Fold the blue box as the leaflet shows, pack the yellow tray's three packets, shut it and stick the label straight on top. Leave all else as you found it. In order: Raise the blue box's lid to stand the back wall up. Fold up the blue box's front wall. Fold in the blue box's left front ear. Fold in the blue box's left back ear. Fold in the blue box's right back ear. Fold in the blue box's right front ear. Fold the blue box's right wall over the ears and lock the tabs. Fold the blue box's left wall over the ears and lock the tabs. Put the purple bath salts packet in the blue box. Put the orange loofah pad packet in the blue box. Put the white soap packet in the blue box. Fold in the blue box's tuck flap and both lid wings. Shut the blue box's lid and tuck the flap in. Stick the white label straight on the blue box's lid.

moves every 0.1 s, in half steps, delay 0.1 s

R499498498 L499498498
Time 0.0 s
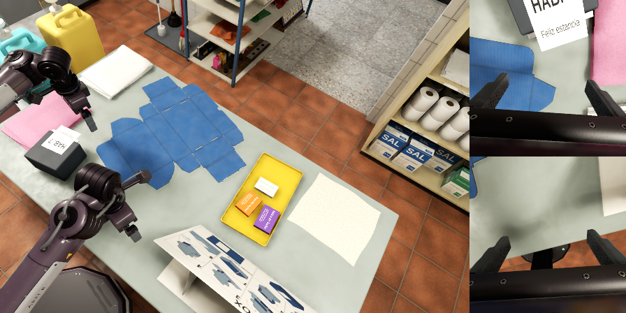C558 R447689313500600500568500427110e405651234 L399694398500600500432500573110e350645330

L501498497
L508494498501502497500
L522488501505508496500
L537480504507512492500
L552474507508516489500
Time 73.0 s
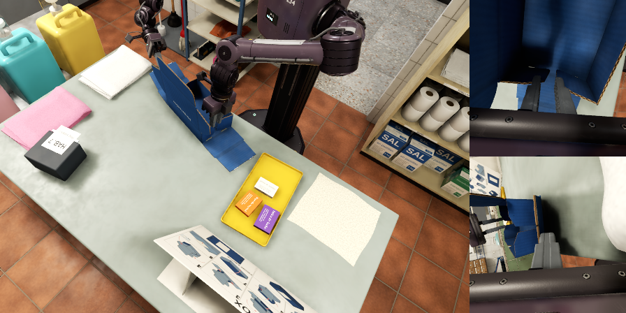C558 R449712476538545420471589536000e470643586 L503708410490599491570513570019e576613395

R532500460501496497515 L511524495
R532506460504500503500
R532508460505502506540
R529502464510504511540
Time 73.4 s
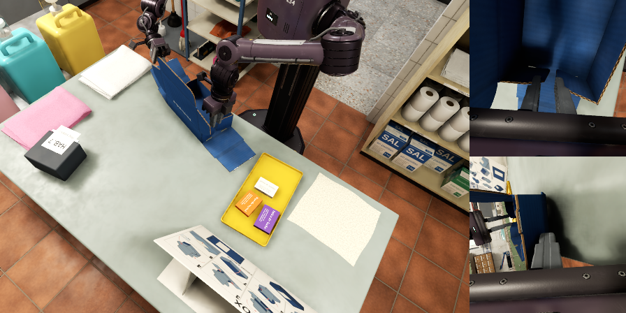C558 R456712468542543420472590534000e468643582 L503708410490599492570513570019e576613395

R524494471513504514540
R512480479512504512540
R503468483509504509527
R503464474503506507500
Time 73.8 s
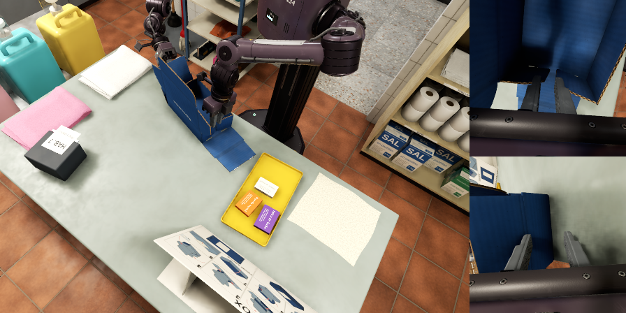C558 R461710462536553423466584542052e467641580 L503708410491599491570513570019e576613395

R513470461498508505500
R522484452498508505500e488492479
R526494448499508507500
R529500453502508508500
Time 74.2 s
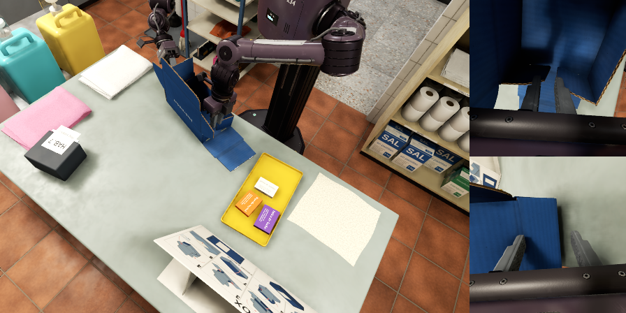C558 R463705455529555422464582544064e466639578 L503708410490599491570513570019e576613395

R530504461508508512500
R535510466520506524500
R527510472533506537495
R526512479539508546500e481450412
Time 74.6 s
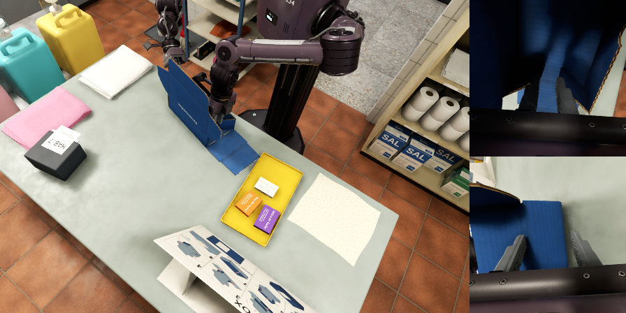C558 R467705448517563424458574552063e463638572 L504708410492599491570512570022e576613395

R516514488540508552486e485442399
R504516500540508556500e494446384
R502518508537508555494e505450369
R500522509537504546500e513472368 L502496504
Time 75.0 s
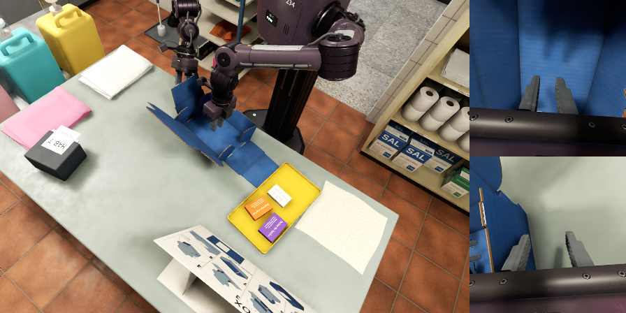C558 R470708444485583445441537572050e460626550 L504711409492599492570511570022e576614394

R498530505534502535494e515502387
R498544505525500521500e510524422
R496552506514500511500e505530454
R498536505e501526478
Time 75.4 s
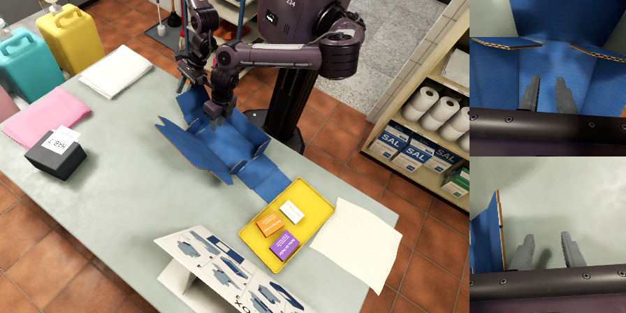C558 R470715445462586465436503577038e463625528 L504711409492599492570511570022e575614395

R501518506501502502462e498522492
R493504514
R487500519
R490498516
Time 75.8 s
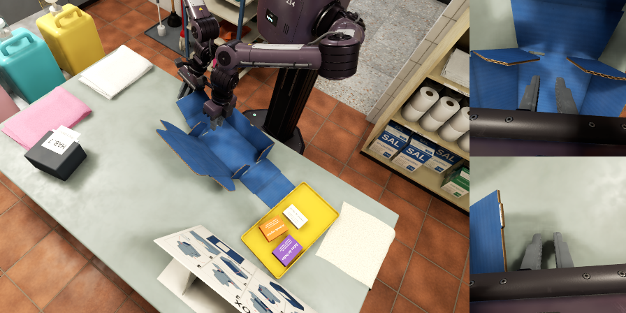C558 R469720447460586467437500577009e462628527 L504711409492599492570511570022e576614395

hold
hold
hold
hold
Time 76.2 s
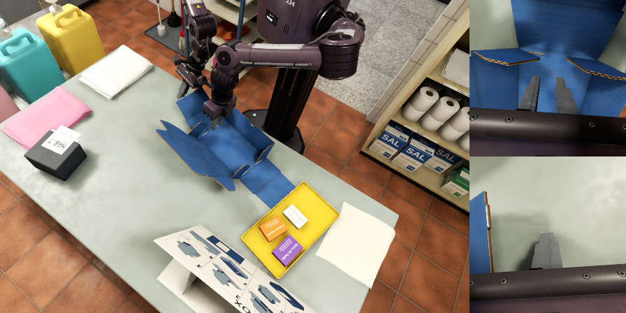C558 R467720449460586467437500577000e462628530 L504711409492599492570511570022e576614394

hold
R500498504 L504498503
hold
L504498503
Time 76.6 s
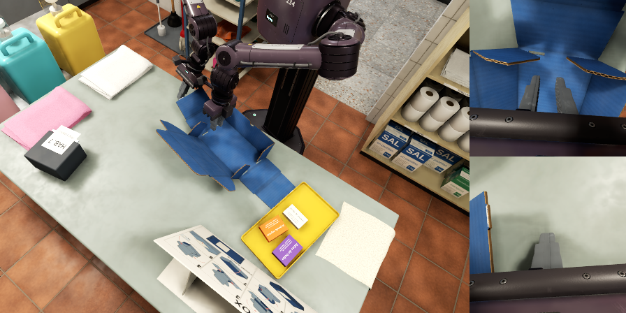C558 R467719449460586468437500577000e462628530 L504711409492599492570511570022e576614394

hold
hold
hold
hold
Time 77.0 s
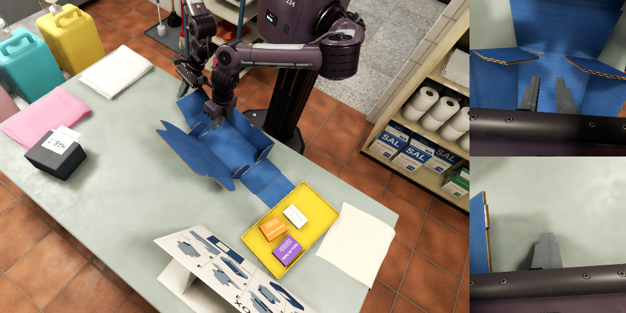C558 R467719449460586467437500577000e462628530 L504711410492599492570511570022e576614394

hold
hold
hold
hold
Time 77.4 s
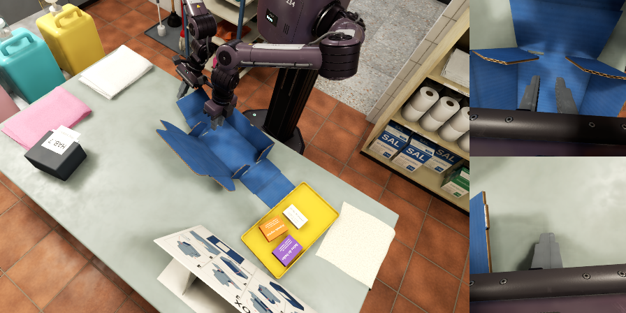C558 R467719449460586467437500577000e462628530 L504711410492599492570511570022e576614394

hold
hold
R483472530502496499500 L515520491506502493530
R466446558502490499500 L528538480510506489540
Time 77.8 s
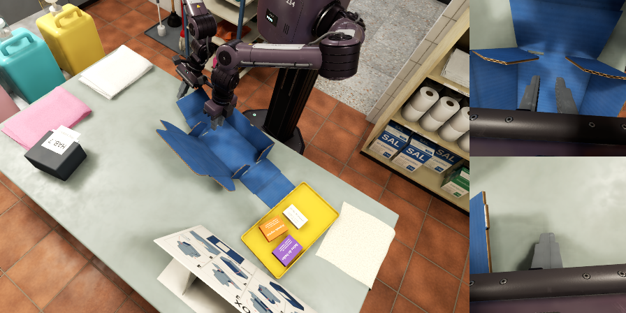C558 R467719449460586467437500577000e462628530 L504711410492599492570511570022e576614394

R466438573502480499500 L528542480511506490540
R474442581503474496500e508482633 L521538488507504492540
R479444581505470496500 L513534494505502496540
R479444578505468497500 L504526500502500499530
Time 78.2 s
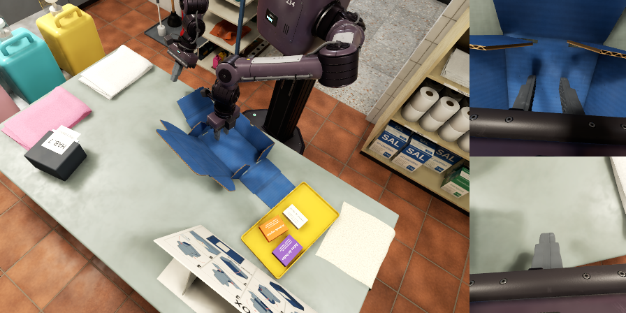C558 R460707464466587464427499568000e461624556 L510720405499600499573501568040e576619392

R476442576505466497500 L496514502
R470440567507464497500 L492510506500498500500
R459436553509458496500 L479510512500496500500
R454436539506456495500 L469510519500494500500
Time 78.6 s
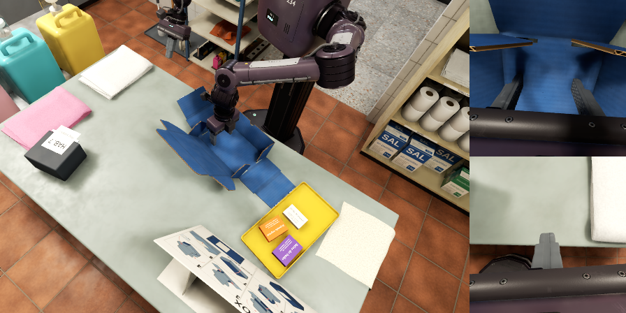C558 R455694480478589460412499547000e469626581 L509722406500600500573500568070e575620393

R470458521505472496500 L456510523500492500500
L447510527501490502500
L442510532501488502500e443508534
L437510534500488500500e437512541
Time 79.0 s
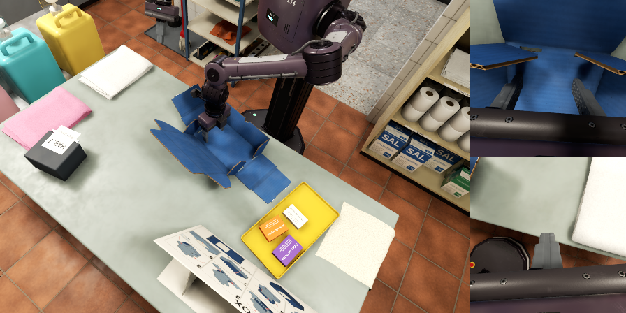C558 R448685486489591459404501527000e471627586 L501722410500600500569500572070e567622396

L434510538500488500500
L432510539501488502500
R500498500 L432510539501488502500
L435510535501488502500
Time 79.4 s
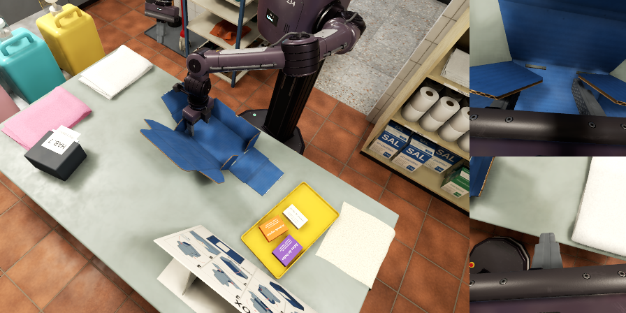C558 R448685485489591460404500527000e471627585 L486722416500600500562500579070e554624405

L442510532501488502500
L447510529500490500500
L502498495500498500500
hold
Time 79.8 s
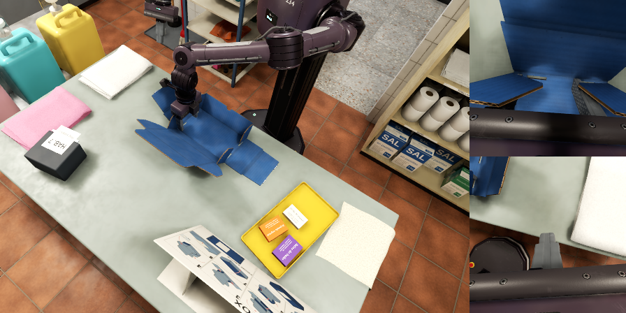C558 R448685486489591460404501527000e471627585 L477722421500600500558500582070e547626412

hold
hold
hold
L507478497
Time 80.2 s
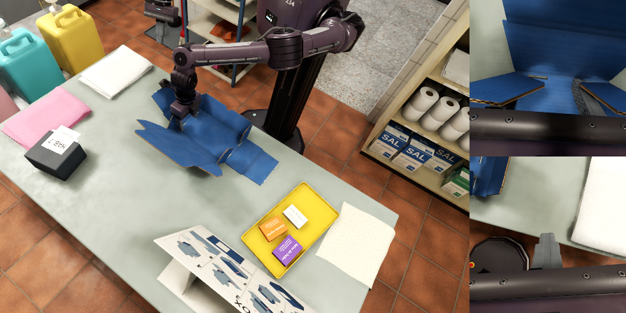C558 R448685485489591460404500527000e471627586 L477722421501600500557500582070e547626412

L513456494
L514446491
L520446491
L540438481
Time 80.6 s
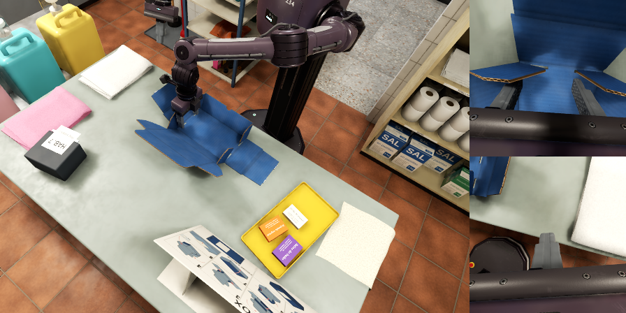C558 R448685485489591460404500527000e471627586 L479715419500600500557500582070e550622411

L563428470500500500503e559452466
L576430460500492500500e571440468
L582440454500482500509e574444474
L584458445497466499500
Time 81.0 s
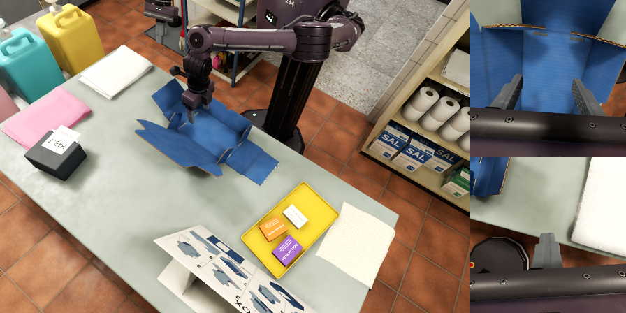C558 R448685485489591460404501527000e471627586 L491700413500600499555501584070e563611404

L585476436496452497513e570484471
L584490429495442498500e567494473
L583494428495436498508e567502473
L584496425495434498500e563494484
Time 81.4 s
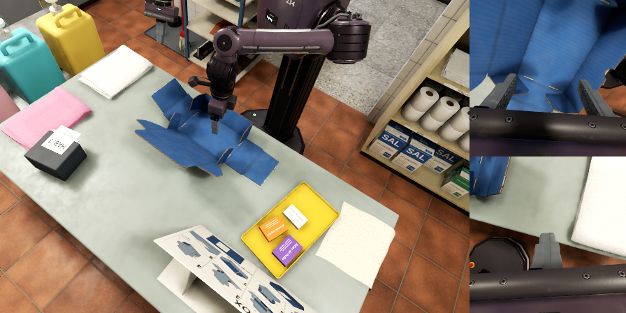C558 R448685485489591460404501527000e471627586 L509694400501600497524503597087e581605397

R509498496500496500512 L584498425495434498505e560496487
R538504469503480501500 L582500426493434499500e557508484
R568508439504464503524 L578504421493434499500e550516485
R581510424504456503500 L572510413493434499500
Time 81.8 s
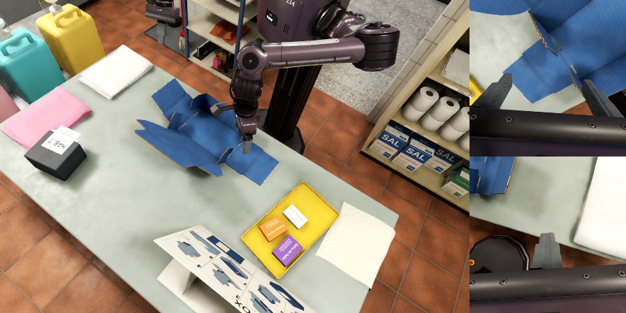C558 R451686483492591460402500521000e470625583 L527693383504600494473507596100e596606393

R583510423505454502536 L566514409492434502500
R583512428505454502500 L563516413490436502500
R584510429503454501520e484472410 L563516413490436502500
R582510430503454501500 L561514414490436502500
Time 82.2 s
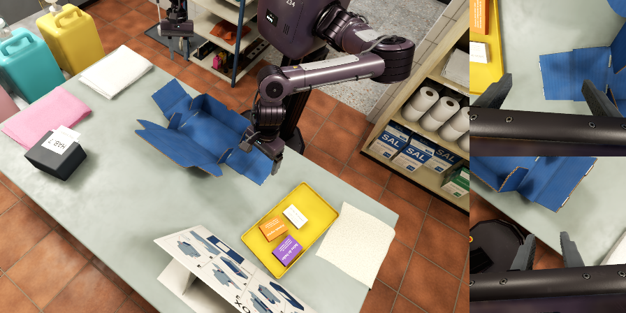C558 R469689466503593463401498486036e464620566 L542697364507599491429511570100e606611390

R580510431504454500512 L561512414488436503500
R580510431504454500500 L563514413488436503500e506516495
R579510429504454503511 L563516413488436503500e497514495
R580510431504454503500 L561514414489436505500
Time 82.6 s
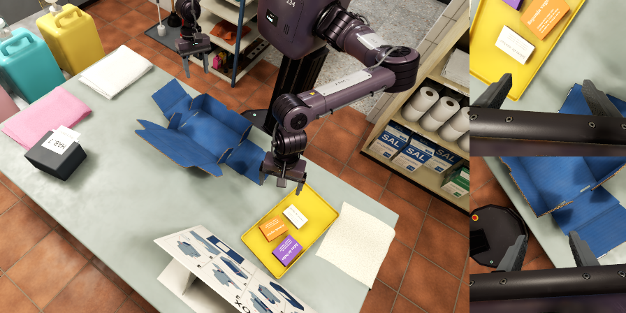C558 R487691450515594469412499452059e463615544 L556700344510599488404513526100e611615388

R578512435503456501509e528488391 L561512414487436506500
R568524439503460501500 L561512414486436504500
R557538447503466501500 L559512415486436507500
R530556470502480499500 L557514415486436507500
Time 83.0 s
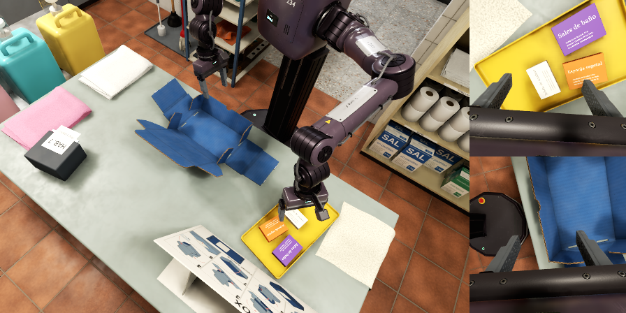C558 R504695434523595479433500426079e469613521 L569704323513598486403509476100e610620387

R506568488500494500495 L557522420487440506500
R493570499 L539548446488458503500e446562488
R494562501 L522574472492476502500e461570492
R498536501 L511570490496488502500
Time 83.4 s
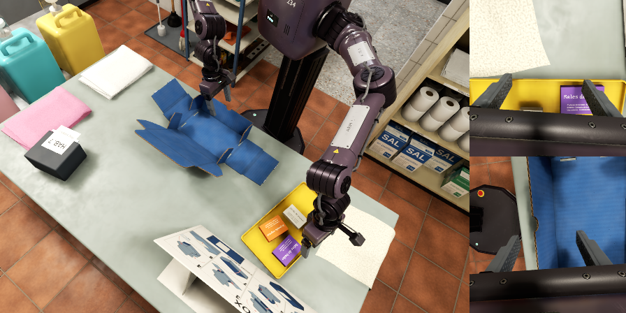C558 R508709429525595482440501420079e471620512 L581711306515597483422501437100e602629385

R501510502498500501500 L504546500
L501520506
hold
hold
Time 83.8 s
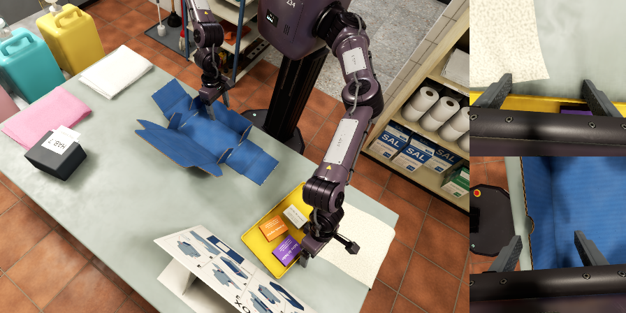C558 R507714429524595482440500420074e470622511 L582722304516597483426500433100e599636384

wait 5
R499498503
hold
R500498504
R500498504
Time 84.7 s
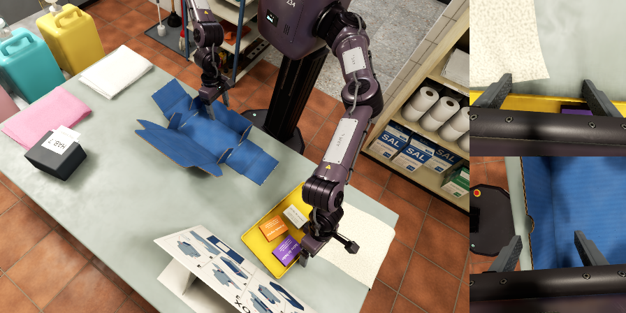C558 R507714429524595482440500420074e470622511 L582722304516597483426500433100e599636384

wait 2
R501498502500500500460
R501498502500500500460
R501498502500500500460
hold
R500500504
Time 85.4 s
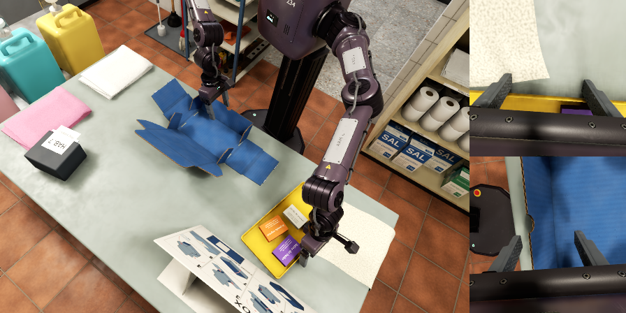C558 R507714429524595482440500420074e470622511 L582722304516597483426500433100e599636384

R500500504500500500460
R502498504500500500460
R501498502500500500464
hold
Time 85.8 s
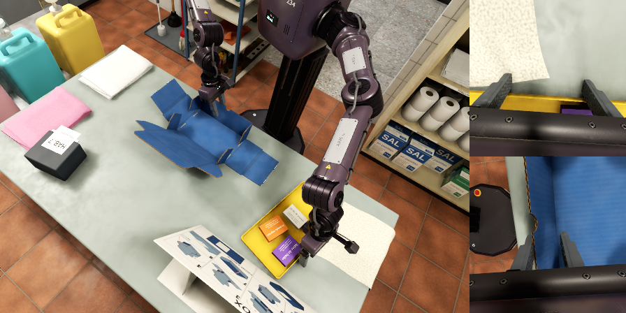C558 R507714429524595482440500420034e470622511 L582722304516597483426500433100e599636384

hold
hold
hold
R499506507 L497498508
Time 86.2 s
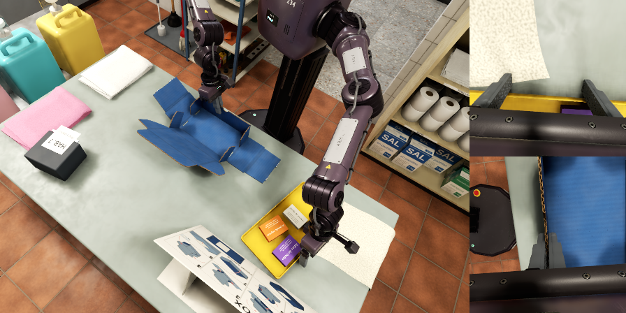C558 R507713429524595481440499420002e470622511 L582722304516597482426500433100e599636384

R494506507499500498500 L494494516
R487506510 L492494519
R477504513502498499500 L492494519498498501500
R469504515502498499500 L491496522499496498500
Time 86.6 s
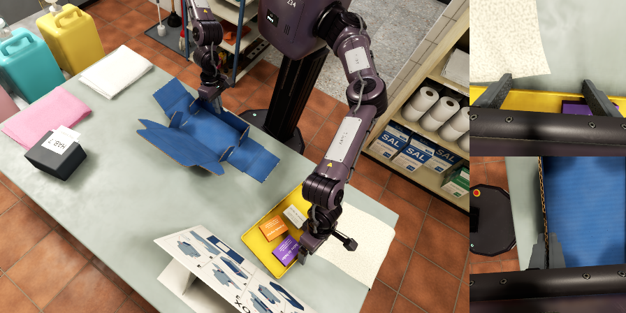C558 R506713429524595481441499420002e470622512 L581722306516597482426500433100e601635384

R461504516500498500500e496496511 L489496527500494500500
R458504518500496500500e496494511 L486496535500492500500
R454504520500496500500 L485498543500488500500
R451504519500496500500 L480498547500486500500
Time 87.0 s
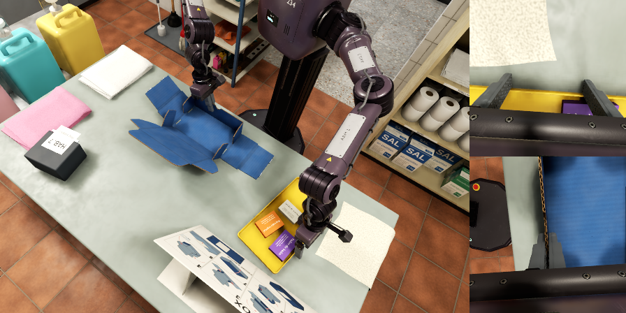C558 R499713432526595482443500418003e468621515 L579722311517597483429500430100e605634384

R451504519501496502500 L478498552500486500500
R455502517501496502500 L475498556500486500500
R457502516500496500500 L475498556500484500500
R462500513 L476498553500486500500
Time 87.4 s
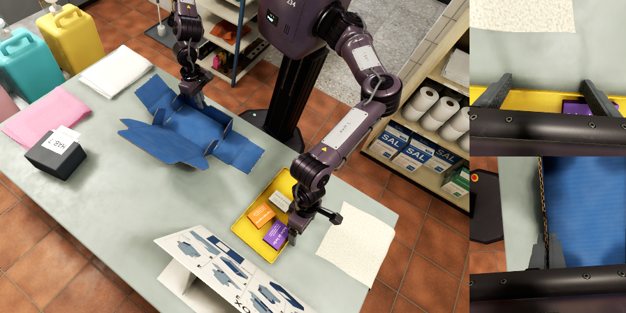C558 R489714435526595483447500415002e467620519 L574722322518597484437499422100e609633384

R468500513500498500500 L477498550502488499500
R478500510500498500500 L482498546502488499500
R487500506 L485498538500490500500
R492500506 L490498529500492500500
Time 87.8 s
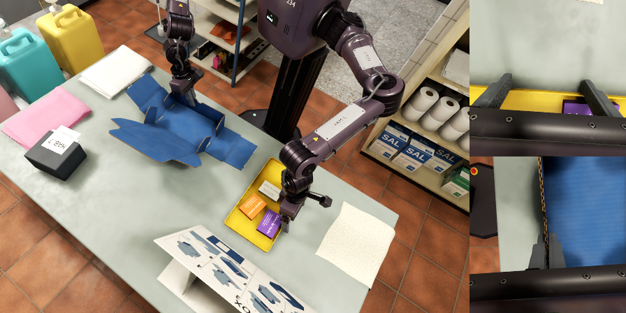C558 R482714437527595484449500414002e466620520 L568721332520597486446500416100e610633384

L492498521
L493498514501498502500
R501500502
hold
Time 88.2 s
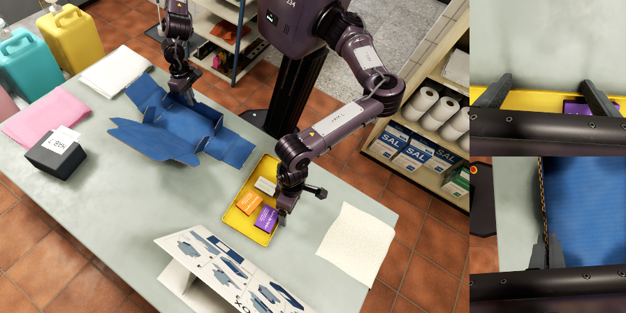C558 R481714437527595484449500414002e466620521 L566722337520597487449499414100e611633384

L501498502
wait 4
L499496503
hold
hold
hold
R503500505500500500527 L527488492
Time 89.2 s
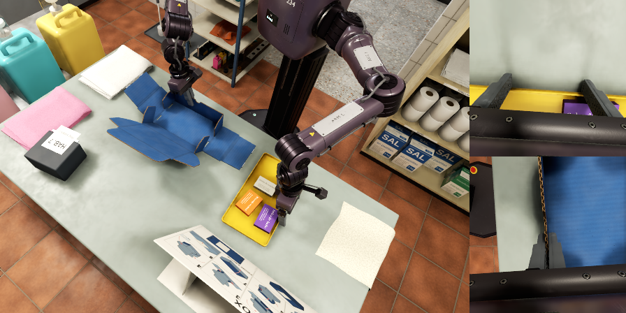C558 R481714437527595484448500414002e466620521 L566721337520597487449499414100e611633384

R504500509500500500540 L554478479500502500504
R507498514500500500540 L575476471501506502500
R510498517500500500540 L586480471501508502508e549494510
R506496513502500499540 L588482472501508502500e547498511
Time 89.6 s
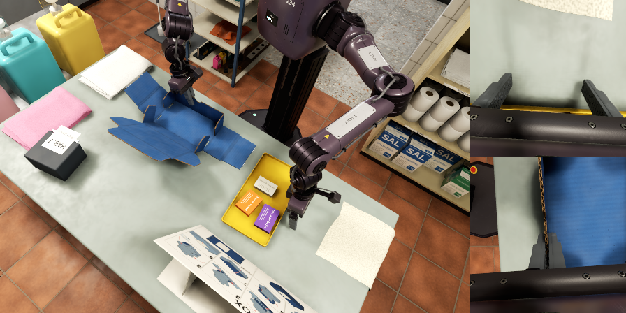C558 R481714438526595484448500414002e466620522 L576718332519597487447499415100e618633386

R503492505502500499540 L585482469501508502500
R502468504500500500527e506480499 L586492466501506502500
R503442505e510466506 L579504467501506502500
R501428506500500500488 L561520474
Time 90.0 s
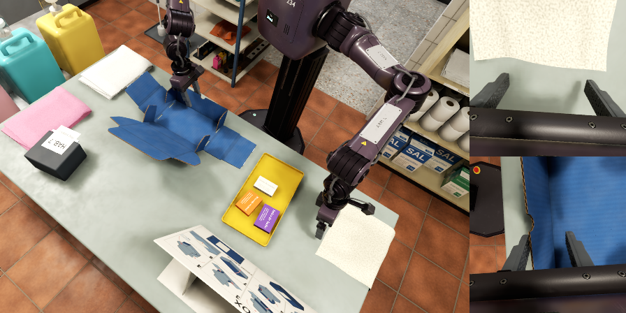C558 R482711440527595484448500414055e466618523 L595716325517598488442500418108e630633389

R500426504500500500465 L540532481
R498424501 L518528491
R497430499 L503518501
R500458500 L497508504
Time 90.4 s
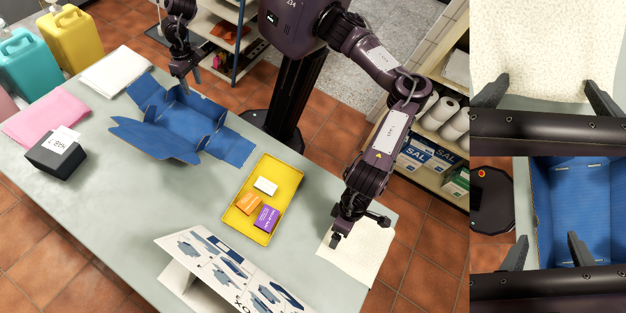C558 R482695440526595484448500414054e468610526 L605722320516598488441500419108e632636389

R501486502
hold
hold
hold
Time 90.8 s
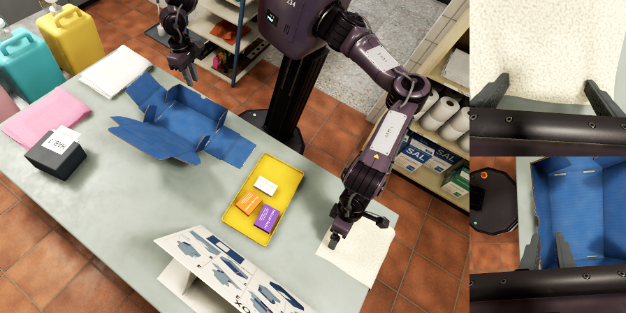C558 R482689440527595484448500414020e469608526 L605722320517598488441500419108e631636389

hold
hold
hold
hold
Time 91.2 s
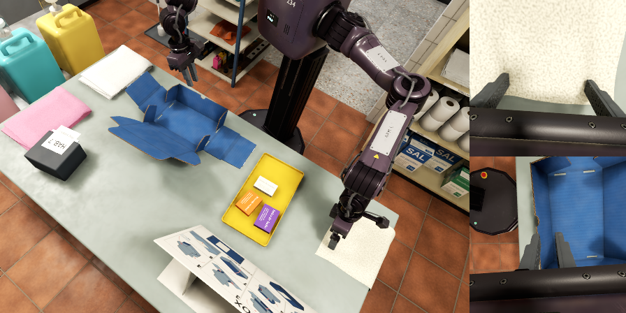C558 R482689439527595484448500414020e469608526 L605722320517598488441500419108e631636389

hold
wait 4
L497504508
L492504517
L486504527
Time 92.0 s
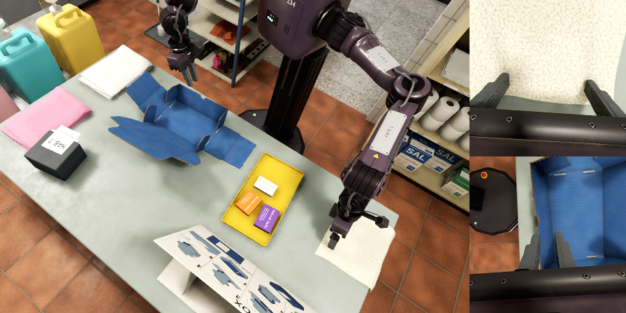C558 R482689439527595484448500414020e469608526 L604722320517598488441500419108e631636389

L480504536
L473504546
L469504552
L465504556
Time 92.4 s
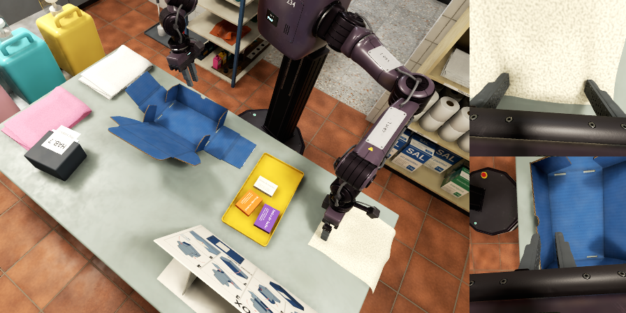C558 R482689439527595484448500414020e469608526 L599722328517598488441500419108e634636390

L464504559
L466504558
L468504555
L472504549
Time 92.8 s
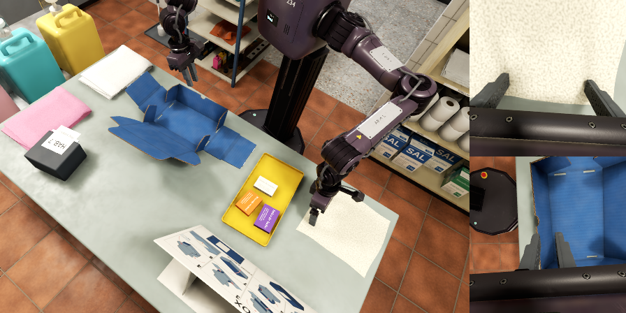C558 R482689439527595484448500414020e469608526 L591722340517598487441500419108e636637391

L477504540
L483504530e493490499
L490504520e492490497
L494504512e495496498
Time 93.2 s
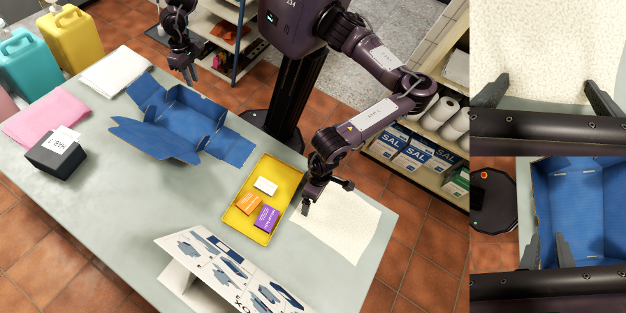C558 R482689439527595484448500414020e469608526 L587722346517598487441500419108e636636391

Le496504497
hold
hold
L495480509509500514500e511490508
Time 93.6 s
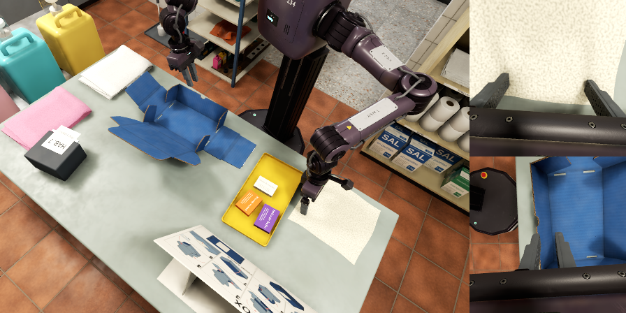C558 R482689439526595484448500414020e469608526 L586722347517598488441500419108e636636391

L487458515519504526500e522484514
L468450526518530525500e513482509
L448456544513566514500e493476499
L434462553505590506500e473470490
